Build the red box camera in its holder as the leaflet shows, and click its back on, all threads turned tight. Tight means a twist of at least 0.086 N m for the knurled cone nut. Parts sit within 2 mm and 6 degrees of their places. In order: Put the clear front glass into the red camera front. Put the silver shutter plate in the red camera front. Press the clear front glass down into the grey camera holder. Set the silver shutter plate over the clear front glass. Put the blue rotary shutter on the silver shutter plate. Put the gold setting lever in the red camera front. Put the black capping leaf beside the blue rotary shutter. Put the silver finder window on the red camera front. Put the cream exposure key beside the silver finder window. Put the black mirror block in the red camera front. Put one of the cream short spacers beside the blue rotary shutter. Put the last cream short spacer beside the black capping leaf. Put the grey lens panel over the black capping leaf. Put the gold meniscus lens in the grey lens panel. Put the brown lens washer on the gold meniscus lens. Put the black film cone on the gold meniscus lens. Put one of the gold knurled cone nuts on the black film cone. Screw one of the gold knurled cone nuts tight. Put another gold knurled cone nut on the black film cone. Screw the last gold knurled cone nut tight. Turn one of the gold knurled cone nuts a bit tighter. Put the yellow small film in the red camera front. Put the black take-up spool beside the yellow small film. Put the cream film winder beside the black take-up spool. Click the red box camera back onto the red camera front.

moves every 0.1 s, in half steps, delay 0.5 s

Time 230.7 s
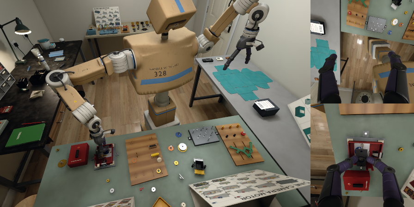C546 R423694357500600501520501402022t500480646i500519646e387602389 L604601423500600500408500460126t500575646i500426647e612537477

R494522502
R501518504
R503510503
hold
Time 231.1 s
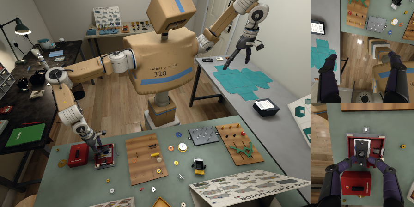C546 R415696356516599504520500402028t500478646i500522647e383602396 L604601423500600500408500460126t500575646i500426647e612537477

hold
hold
Rt500492500i500508500
hold
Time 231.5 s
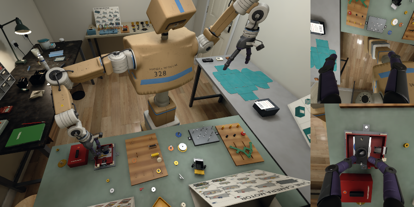C546 R413701356520598504520500402028t500478646i500522647e383603396 L604601423500600500408500460126t500575646i500426647e612537477

Rt500494500i500506500
hold
hold
hold
hold
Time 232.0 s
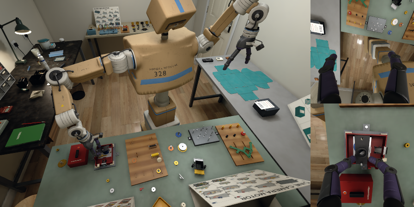C546 R413701356520598503520499402035t500474646i500525647e383603396 L604601423500600500408500460126t500575646i500426647e612537477

hold
R505496503502498496500
R509496505502498490500
R514496507503500487500
R514498507503500487500
R512500505502500490500
R509502505
R507502505
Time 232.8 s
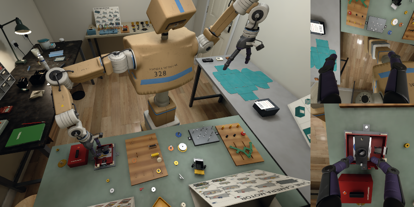C546 R414701356521598504520500402042t500470646i500529647e383603396 L604601423500600500408500460126t500575646i500426647e612537477

hold
hold
hold
Rt500505500i500494500
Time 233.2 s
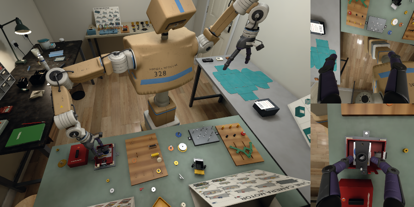C546 R417702356529595506521500402042t500470646i500529647e383603396 L604601423500600500408500460126t500575646i500426647e612537477

hold
Rt500505500i500494500
Rt500505500i500494500
Rt500505500i500494500
Rt500504499i500493498
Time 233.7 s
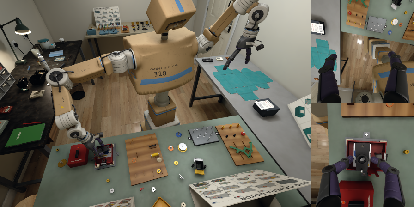C546 R417702357530595506521500402042t500470646i500529647e384603396 L604601423500600500408500460126t500575646i500426647e612537477

Rt500512496i500481493
Rt500520492i500470486
Rt500521491i500469485
Rt500522491i500469485
Ri500469486
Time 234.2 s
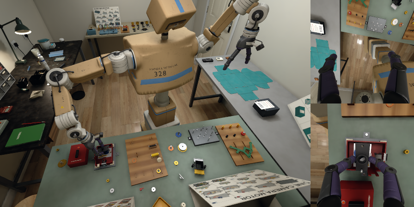C546 R417702357530595506521500402031t500476646i500523647e384603396 L604601423500600500408500460126t500575646i500426647e612537477

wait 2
R501494502501500504500
R504492502501500507500
R506492501502500512500
R504492502502500512500
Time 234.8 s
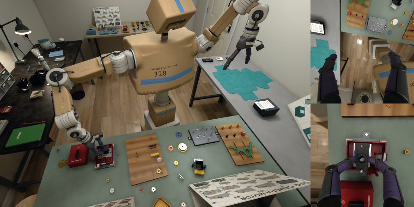C546 R417702357530595506521500402026t500478645i500521646e384603396 L604601423500600500408500460126t500575646i500426647e612537477

R504490502500500513500
R504490502500502510500
R503492503501502507500
R501496502t500511496i500485494
Rt500495505i500509507
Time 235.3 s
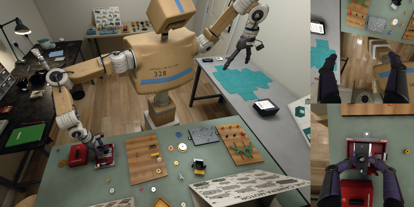C546 R418702357525596507520502402026t500478645i500520646e384603394 L604601423500600500408500460126t500575646i500426647e612537477

Ri500508507
Rt500498503i500505505
Rt500502501i500500502
Rt500504500i500496500
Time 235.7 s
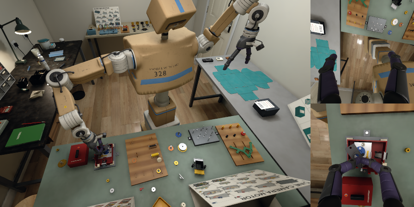C546 R418701356519598507519504402000t500491641i500502639e385603393 L604601423500600500408500460126t500575646i500426647e612537477

Rt500494500i500508500
R500498503498492504500t500489500i500513500
R497500503498482507500t500490500
R495502504496470511500
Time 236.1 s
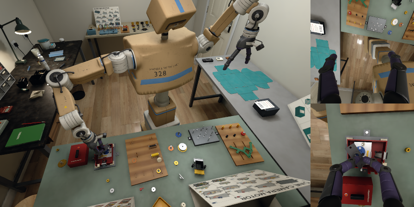C546 R418701356518598508519504402005t500487646i500509646e385603393 L604601423500600500408500460126t500575646i500426647e612537477

R494504505496464514500
R492504506497458515500
R492504506497458515500
R492504506500458516500
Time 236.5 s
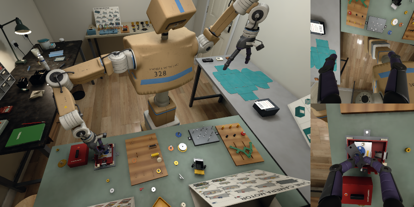C546 R418701356517598508521504402013t500484646i500513646e385603392 L604601423500600500408500460126t500575646i500426647e612537477

R494504505501462514500
R495502504502470512500
R497502505500478510500
R498500504499488506500
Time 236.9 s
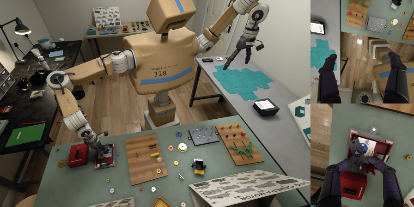C546 R416702357506599508545505411025t500479646i500520646e387604389 L604601423500600500408500460126t500575646i500426647e612537477

hold
hold
R501506502500498500500
R501516502500494500500
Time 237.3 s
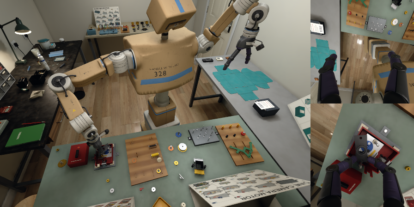C546 R414704357494599509566510426025t500479646i500520646e390604386 L604601423500600500408500460126t500575646i500426647e612537477

R500518503
R501510502
R501502502
hold
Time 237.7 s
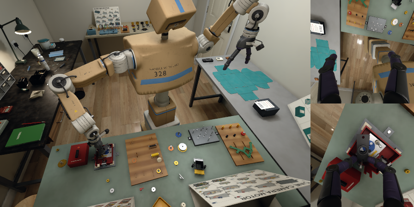C546 R414704358491599508570512430025t500479646i500520646e391604385 L604601423500600500408500460126t500575646i500426647e612537477

R501498504
hold
hold
hold
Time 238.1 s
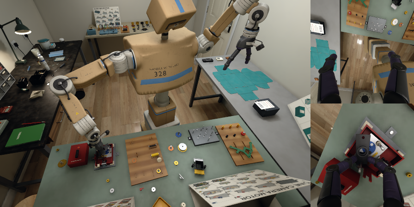C546 R414708357491599508572512432025t500479646i500520646e392606384 L604601423500600500408500460126t500575646i500426647e612537477

Rt500504500i500495500
hold
Rt500505500i500495500
Rt500505500i500499500
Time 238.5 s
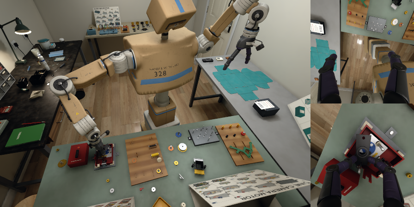C546 R414708358491599508572512432025t500479646i500520646e392606384 L604601423500600500408500460126t500575646i500426647e612537478

Rt500505500
Rt500505500
Rt500502499i500496498
Rt500508497i500486495
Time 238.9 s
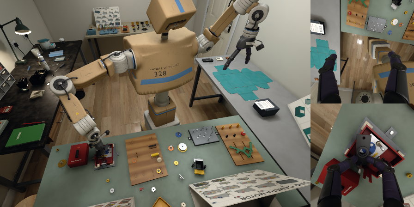C546 R414708358491599508572512432021t500481646i500518647e392606384 L604601423500600500408500460126t500575646i500426647e612537477

Rt500513494i500478491
Rt500517492i500474488
hold
hold
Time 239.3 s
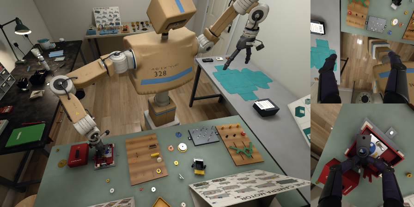C546 R414708358491599508572512432017t500485647i500518647e392606384 L604601423500600500408500460126t500575646i500426647e612537477

R500496503
R500492503497500497500
R500490503495500494500
R499488506491500492500
R498488504490500490500
R498488504490500490500
hold
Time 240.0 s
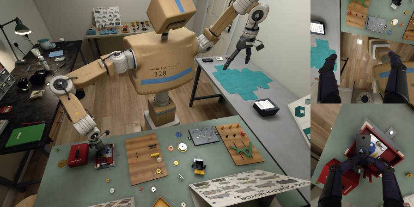C546 R414708358491599508572512432017t500484646i500518647e392606384 L604601423500600500408500460126t500575646i500426647e612537477

R501496502497500497500
hold
hold
R500486503
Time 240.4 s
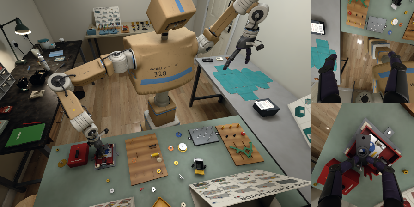C546 R413706358497600503572504431017t500484646i500518647e388605389 L604601423500600500408500460126t500575646i500426647e612537477

R500476503
R501472504
R503472503
R501472502
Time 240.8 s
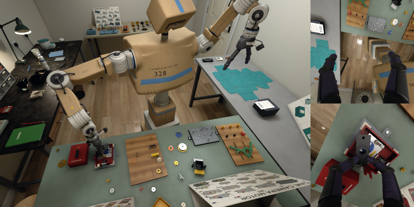C546 R413706358500600500572501431017t500484646i500518647e386604392 L604601423500600500408500460126t500575646i500426647e612537477

R500472503
R500472503
R503476503
R503484503
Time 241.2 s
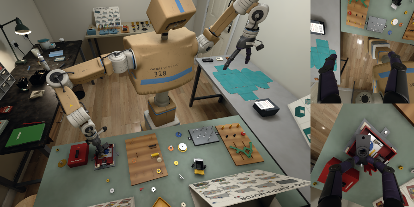C546 R413702358500600500572500431017t500484646i500518647e385603393 L604601423500600500408500460126t500575646i500426647e612537477

hold
R501496502
hold
R501496502500502500500
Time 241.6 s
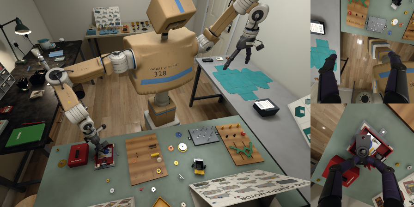C546 R413697358500600500572500431017t500484646i500518647e384603395 L604601423500600500408500460126t500575646i500426647e612537477

R501496502500510500500
R503496500500522500500
R503498497499538498500
R503498495499548498500
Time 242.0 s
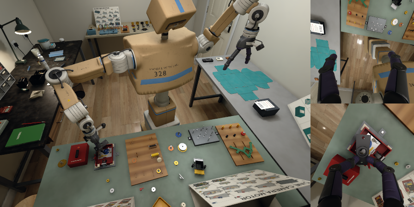C546 R413695358500600500572500431017t500484646i500518647e384602395 L604601423500600500408500460126t500575646i500426647e612537477

R503496495500552497500
R503496497500550497500
R503498497500542500500
R503498500500530500500
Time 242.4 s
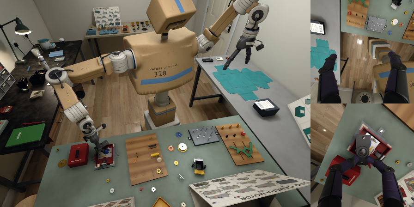C546 R413695358500600500567500426017t500484646i500518647e384602395 L604601423500600500408500460126t500575646i500426647e612537477

R501496502
hold
R500496503500500500500
hold
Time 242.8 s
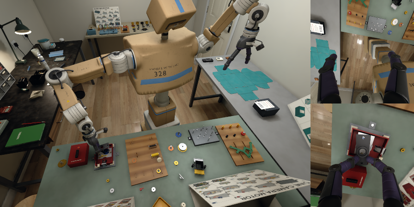C546 R414695356502600500536500407017t500484646i500518647e384602394 L604601423500600500408500460126t500575646i500426647e612537477

R501498502
R501504502499502498500
R500510503499504498500
R498510504
